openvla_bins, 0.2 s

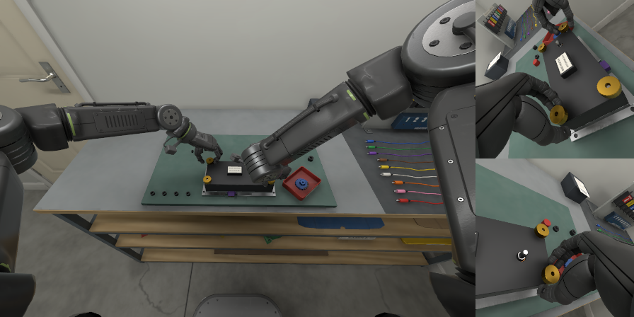R 102 64 563, 0 66 75, 64 -57 51, 32, tips 14 16 104, 20 61 105, 6 62 105, -8 35 49, -19 34 44. L -97 6 616, -2 66 75, -99 11 -12, 30, tips 12 -17 105, 20 -59 105, 6 -60 105, -8 -34 48, -18 -34 43. Base. Head 0 49. Camera 557, 0 -66 -75

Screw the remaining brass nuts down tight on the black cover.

128 128 128 129 94 89 105 128 128 128 128 127 128 127 126 128 128 127 131 128 128 130 129 128 128 129 96 92 98 128 128 128 128 127 128 128 127 128 128 129 130 128 129 130 128 128 128 128 128
